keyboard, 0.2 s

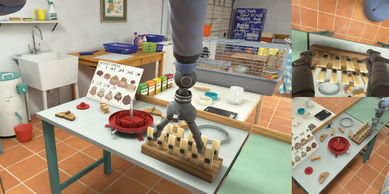R 142 463 775, -1 100 7, -89 -4 45, 152, tips 0 -92 177, 15 90 178, -15 90 178. Base. Camera 1415, 1 34 94, 100 -4 0

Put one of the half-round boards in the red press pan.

> d6 f3 w7 i1 e2
